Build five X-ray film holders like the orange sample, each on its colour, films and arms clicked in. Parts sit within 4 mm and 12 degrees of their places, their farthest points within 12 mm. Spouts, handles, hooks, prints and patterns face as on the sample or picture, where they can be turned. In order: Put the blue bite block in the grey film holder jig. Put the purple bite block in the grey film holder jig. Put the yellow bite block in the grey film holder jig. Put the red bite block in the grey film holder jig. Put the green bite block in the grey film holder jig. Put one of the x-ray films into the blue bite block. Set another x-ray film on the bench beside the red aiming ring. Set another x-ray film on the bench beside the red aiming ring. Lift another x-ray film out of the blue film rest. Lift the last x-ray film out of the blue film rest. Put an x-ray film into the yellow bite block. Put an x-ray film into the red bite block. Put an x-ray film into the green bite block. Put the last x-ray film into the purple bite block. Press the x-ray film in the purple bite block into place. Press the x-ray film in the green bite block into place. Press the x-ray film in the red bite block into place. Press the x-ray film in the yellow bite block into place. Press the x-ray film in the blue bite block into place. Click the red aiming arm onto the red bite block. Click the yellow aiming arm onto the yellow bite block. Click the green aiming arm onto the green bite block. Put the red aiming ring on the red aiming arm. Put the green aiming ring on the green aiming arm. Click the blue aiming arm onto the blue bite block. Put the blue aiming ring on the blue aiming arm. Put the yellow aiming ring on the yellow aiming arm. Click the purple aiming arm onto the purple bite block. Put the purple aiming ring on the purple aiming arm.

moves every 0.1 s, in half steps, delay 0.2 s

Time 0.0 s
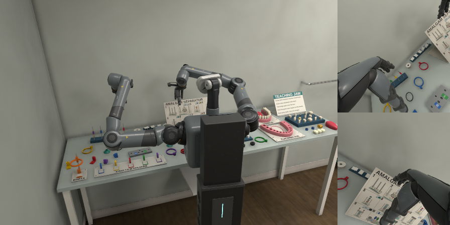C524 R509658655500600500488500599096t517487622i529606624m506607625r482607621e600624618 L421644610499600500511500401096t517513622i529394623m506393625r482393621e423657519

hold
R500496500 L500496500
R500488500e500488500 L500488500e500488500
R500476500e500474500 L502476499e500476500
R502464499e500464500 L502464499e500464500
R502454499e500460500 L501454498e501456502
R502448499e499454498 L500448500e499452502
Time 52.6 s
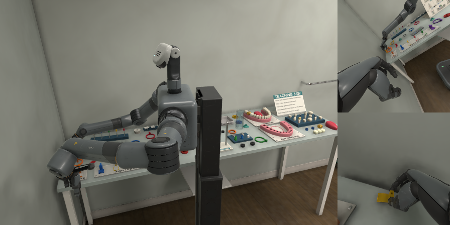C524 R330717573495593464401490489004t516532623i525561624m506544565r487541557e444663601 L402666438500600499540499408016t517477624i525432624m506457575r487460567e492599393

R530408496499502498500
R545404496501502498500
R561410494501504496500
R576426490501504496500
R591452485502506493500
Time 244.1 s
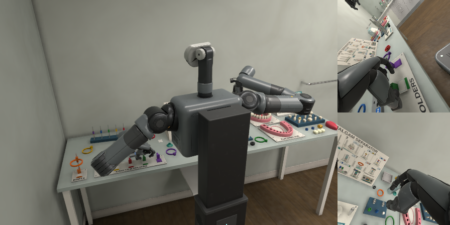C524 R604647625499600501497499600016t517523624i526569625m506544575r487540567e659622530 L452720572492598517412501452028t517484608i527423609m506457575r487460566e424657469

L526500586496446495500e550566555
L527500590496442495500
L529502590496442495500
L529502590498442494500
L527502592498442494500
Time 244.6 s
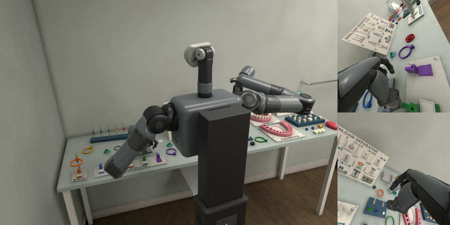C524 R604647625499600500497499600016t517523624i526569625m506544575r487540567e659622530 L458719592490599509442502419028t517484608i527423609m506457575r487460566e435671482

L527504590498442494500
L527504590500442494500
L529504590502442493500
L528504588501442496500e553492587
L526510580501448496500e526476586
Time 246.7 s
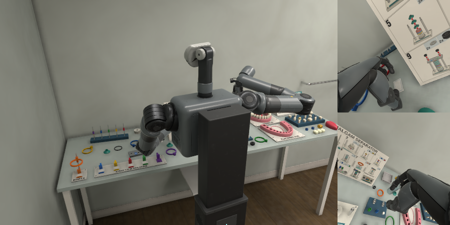C524 R604647625499600500497499600016t517523624i526569625m506544575r487540567e659622530 L473725640498600502543503410028t517484608i527423609m506457575r487460566e463673529

L500524500e487492506
L500516500e491492505
L500506500
Lt501500500
hold
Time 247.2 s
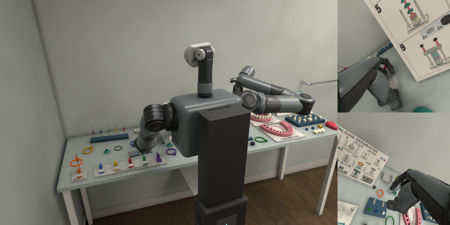C524 R604647625499600501497499600016t517523624i526569625m506544575r487540567e659622530 L472731640497600502543503410027t517484608i527423609m506457575r487460566e459670531

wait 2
Lt500495500i499505500
hold
Li499505500
Li499505500
Lt500498501i499505500
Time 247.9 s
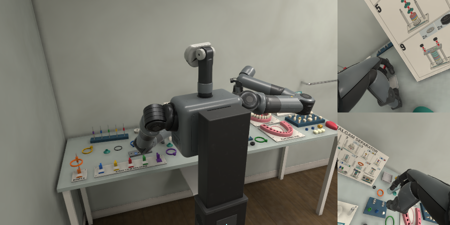C524 R604647625499600501497499600016t517523624i526569625m506544575r487540567e659622530 L472731640497600502543503410023t517481607i526427609m506457575r487460566e459670531

Lt500498501i499505500
Lt500500501i500501500
Lt501499500i500503499m500500499r500500499
Lt501497499i500504498m500500497r500500497
hold
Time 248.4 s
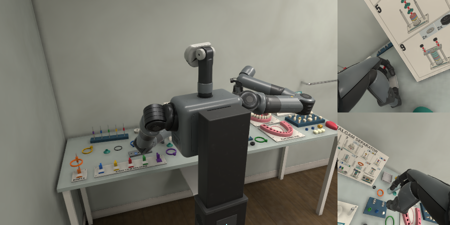C524 R604647625499600501497499600016t517523624i526569625m506544575r487540567e659622530 L472731640497600502543503410019t517479608i526431610m506457575r487460566e459670531

Lt500496499i499506498m500500497r500500497
Lm500500497r500500497
Lt500497499m500500497r500500497
Lm500500497r500500497
hold
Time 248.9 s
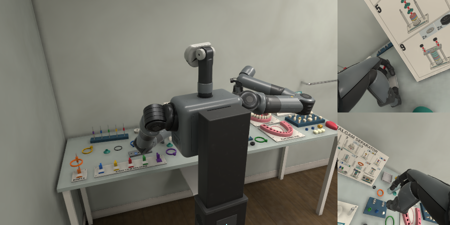C524 R604647625499600501497499600016t517523624i526569625m506544575r487540567e659622530 L472731640497600503543503410018t517478608i526431610m506456571r487460563e459670531

L500502500m500500497r500499498
L500498500
L500490500
L499480498m500499498r500499499
L501466496500502500500
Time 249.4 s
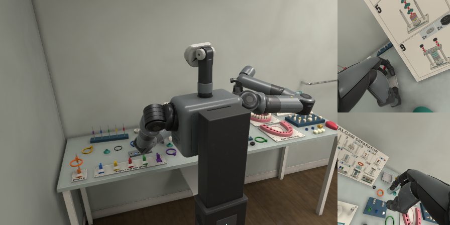C524 R604647625499600500497499600016t517523624i526569625m506544575r487540567e659622530 L472731640497600502543503410018t517478608i526431610m506456567r487459559e459670531

L499450490500506500500
L499434482500512500500
L500418471500520500500
L501416456500530500500e442492464
L501426442500540500500
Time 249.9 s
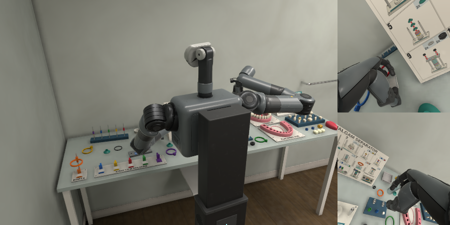C524 R604647625499600500497500600016t517523624i526569625m506544575r487540567e659622530 L473720638497600503539503408019t517478608i526431610m506455565r487458558e455670528

L499446430500548500500
L499470419498556499500
L501488413498560499500
L501496413498562501500
L501500411498562501500
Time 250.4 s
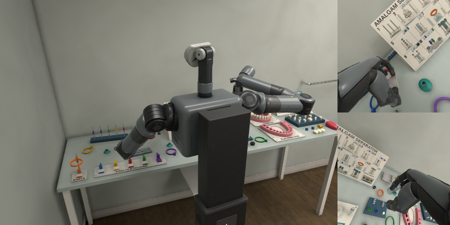C524 R604647625499600500497500600016t517523624i526569625m506544575r487540567e659622530 L473703622498600503501503400019t517478608i526431610m506455565r487458558e438668514

L501502411498562499500e438444438
L502502410498564499500e442438445
L501502411499564498500
L500510415499560498500
L500522423498554499500
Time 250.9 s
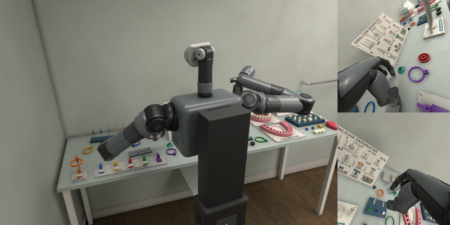C524 R604647625499600500497500600016t517523624i526569625m506544575r487540567e659622530 L473703597499600503446502416019t517478608i526431610m506455565r487458558e421656496

L501538434498546499500
L500554446498538499500
L500556461498528499500
L499544475498518499500
L498530486500510500500
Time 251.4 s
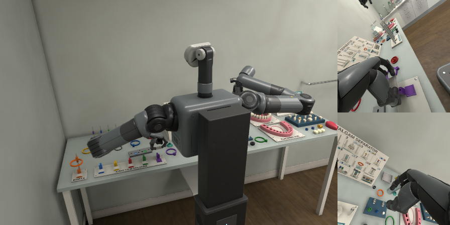C524 R604647625499600500497499600016t517523624i526569625m506544575r487540567e659622530 L473711578501600502414502450019t517478608i526431610m506455565r487458558e415647488

L500520492500506500500
L500514494
L501508496500502500500
L499504498
hold
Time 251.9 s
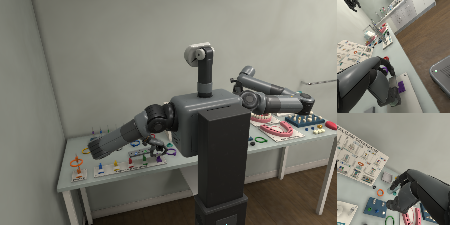C524 R604647625499600500497499600016t517523624i526569625m506544575r487540567e659622530 L473719574501600501409502459019t517478608i526431610m506455565r487458558e416648487

hold
hold
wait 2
L500500500511500503500
L501498498525500508500
L500498494538498510500
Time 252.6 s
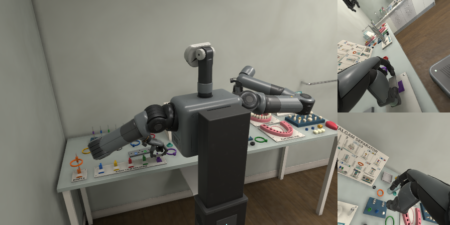C524 R604647625499600500497500600016t517523624i526569625m506544575r487540567e659622530 L473719574501600502409502459019t517478608i526431610m506455565r487458558e416648487

L500496494547498512500
L500498494551500513500
L500498494554500514500
L501498496554498514500
L501498496554498514500
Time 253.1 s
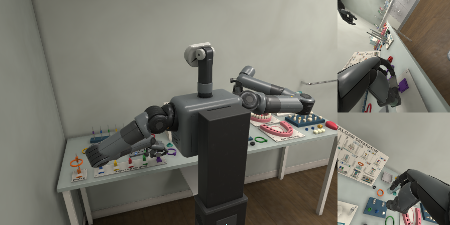C524 R604647625499600500497500600016t517523624i526569625m506544575r487540567e659622530 L473718573491591541408508462019t517478608i526431610m506455565r487458558e418648473

L499500496552498515500
L497502497548498516500
L497504497536498511500
L499504498525500508500
L500502500516500506500
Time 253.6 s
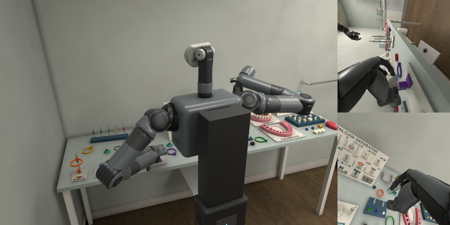C524 R604647625499600500497499600016t517523624i526569625m506544575r487540567e659622530 L473717573481562577407513467019t517478608i526431610m506455565r487458558e434658452

L498500501511500503500
hold
L500500500504500501500
hold
hold
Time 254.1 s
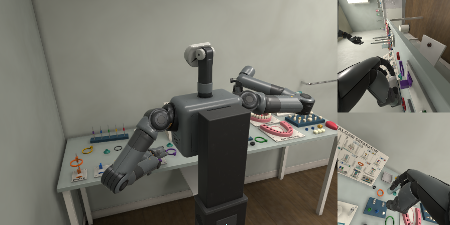C524 R604647625499600500497499600016t517523624i526569625m506544575r487540567e659622530 L473717573480551583406514469019t517478608i526431610m506455565r487458558e440661448

hold
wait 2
L502512501507500502500
L504524501514500505500
L506532500518502505500
L504532501518502505500
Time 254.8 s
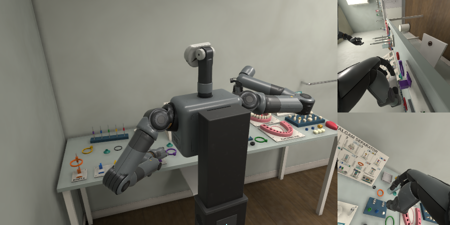C524 R604647625499600500497499600016t517523624i526569625m506544575r487540567e659622530 L474718574479547586406514469019t517478608i526431610m506455565r487458558e441662447

L501524504511500503500
L499516504
L499512504
L500510500
L500504500
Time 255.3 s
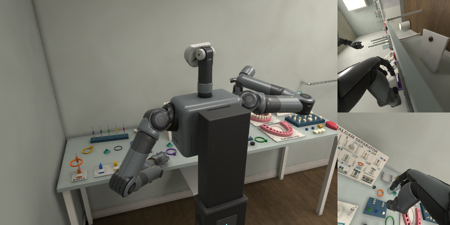C524 R604647625499600500497499600016t517523624i526569625m506544575r487540567e659622530 L474724574479538590405515472019t517478608i526431610m506455565r487458558e447667448

hold
L500500500501500502500
hold
L500500500500500500500
hold
hold
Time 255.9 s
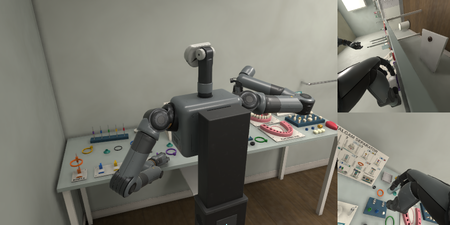C524 R604647625499600500497499600016t517523624i526569625m506544575r487540567e659622530 L475725574479537590405514472019t517478608i526431610m506455565r487458558e447667449

Lt501498499i500503499
Lt501500500i500501500
Lt500501500i500499500
Lt499502500i500498500
Lt499503500i500497500
Lt500504500i501495500m500501504r500501503
Lt500502500i500496499m500500506r500501505
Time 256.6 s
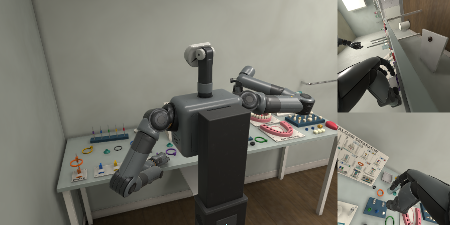C524 R604647625499600500497499600016t517523624i526569625m506544575r487540567e659622530 L475725574479537590405514472020t517479608i526430610m506455565r487458558e447667449

Lm500500506r500502506
Lm500500506r500501505
Lr500500504
L499498498r500500502
L499492498m500500501
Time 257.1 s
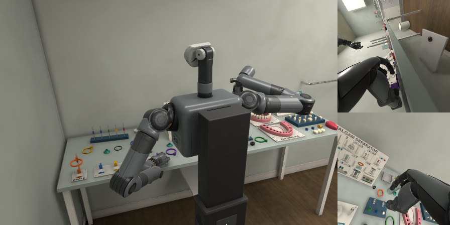C524 R604647625499600500497499600016t517523624i526569625m506544575r487540567e659622530 L475725574479537590405514472025t517482608i527425609m506456572r487460564e447667449

L499490498m500500501
L501490498
L501492498
Lr500500501
L499498498
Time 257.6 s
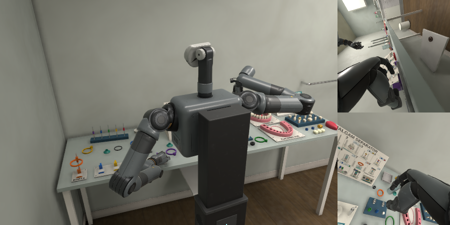C524 R604647625499600500497499600016t517523624i526569625m506544575r487540567e659622530 L475724574479537590405514472025t517482608i527425609m506456575r487460566e447667448

hold
hold
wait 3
L500492500496500499500
L500486500489500497500
L500482500478500494500
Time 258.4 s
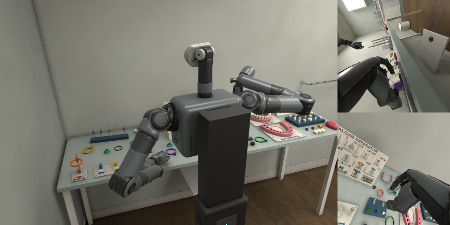C524 R604647625499600500497499600016t517523624i526569625m506544575r487540567e659622530 L475723574479538590405514472025t517482608i527425609m506456575r487460567e447666447

L501484502464500489500
L501488504453500486500
L503492503444500484500e419460561
L501494504439502483500e416452579
L503496503439502481500
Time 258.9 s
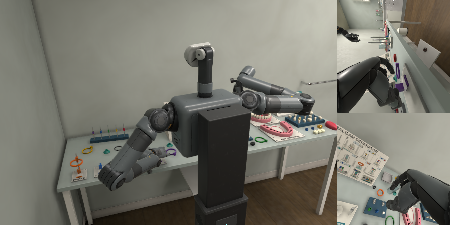C524 R604647625499600501497499600016t517523624i526569625m506544575r487540567e659622530 L475720574482565574407512467025t517482608i527425609m506456575r487460567e436661452

L503496503439500483500
L501496504444500484500
L501496502457502487500
L501498502471502491500
L501500502482500495500
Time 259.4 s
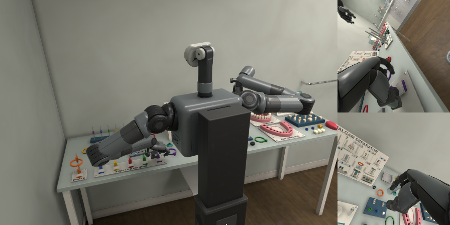C524 R604647625499600500497499600016t517523624i526569625m506544575r487540567e659622530 L475720573494595529408506461025t517482608i527425609m506456575r487460567e418649475

L500500500489500497500
L500500500491500498500
hold
L500500500498500499500
hold
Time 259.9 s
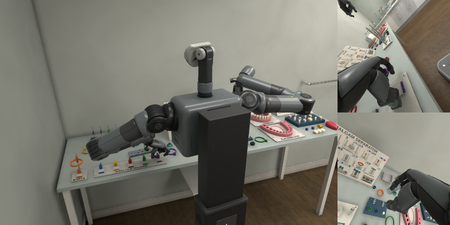C524 R604647625499600501497499600016t517523624i526569625m506544575r487540567e659622530 L475720573498599515409504460025t517482608i527425609m506456575r487460567e416647483

L498500501
hold
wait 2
Lt504497501i500497502m500500501
Lt526483503i501482507m500500515r500501506
Lt546462496i504459504m500471544r500493530
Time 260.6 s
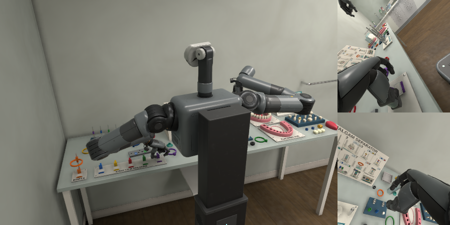C524 R604647625499600500497499600016t517523624i526569625m506544575r487540567e659622530 L475720573498599515409504460025t517482608i527425609m506456575r487460567e416646483

Lt547444482i505447494m500419543r497453551
Lt523435467i505455485m500399514r492402528
Lt498448468m500421487r492409505
Li501491492r495444483
Lt495492494i500501501m500492494
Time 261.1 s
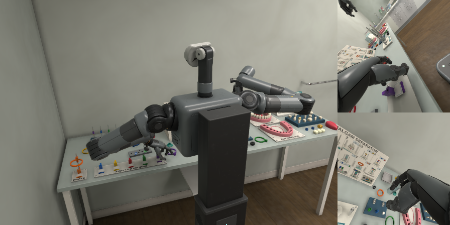C524 R604647625499600500497499600016t517523624i526569625m506544575r487540567e659622530 L475720573498599515409504460033t573429595i532371609m506387625r484418620e416647483

Lt496506505i497522517m500519511r501505503
Lt493520512i494554527m500567515r504542516
Lt481533512i492581519m500596484r508585498
Lt470542503i493567507m500579459r507585463
Lt469538495m500539457r504554452
